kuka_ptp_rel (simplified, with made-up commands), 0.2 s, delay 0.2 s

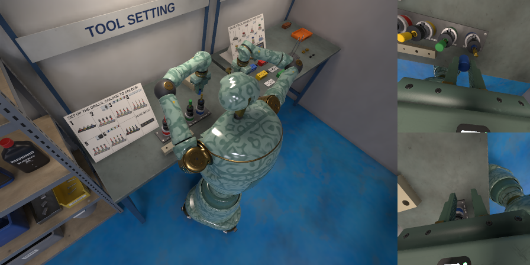R joints 141 78 -112 126 -116 127 -88, 351 -352 246, 0 -1 -100, -100 -2 1, 30. L joints 123 -8 -99 75 150 -104 110, 425 -106 241, -1 1 -100, -2 -100 -1, 21. Torso joints 317. Base. Camera -184 490 1069, 39 -40 -83, -64 -76 7

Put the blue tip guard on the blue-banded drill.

R: PTP_REL {A1 0.56, A2 0.13, A3 0.11, A4 -0.18, A5 -0.11, A6 0.72, A7 -0.62}
L: PTP_REL {A1 -0.60, A2 -1.09, A3 0.74, A4 -1.58, A5 -0.36, A6 -1.09, A7 0.43}
L: GRIP(0.4)
SET_torso({t1 -3.0})
